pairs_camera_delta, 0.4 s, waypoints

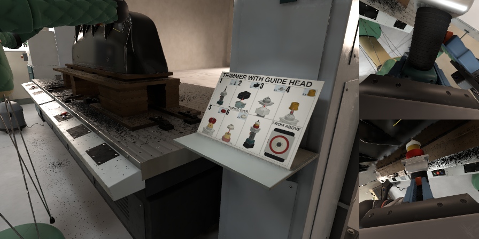R -596 -726 1464, -21 65 73, 45 73 -52, 15. L -657 -697 1427, 44 73 -52, 61 -67 -42, 64. Base. Camera 461, 0 -95 -30

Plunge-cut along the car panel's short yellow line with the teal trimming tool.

R: position x=+0 y=+0 z=+0 rotation rx=-0.1 ry=+0.0 rz=+0.0 grip=+23 | L: position x=-1 y=-3 z=+0 rotation rx=+0.6 ry=+0.3 rz=-0.7 grip=-10 | base forward=+0 left=+0 turn_left=+0.0
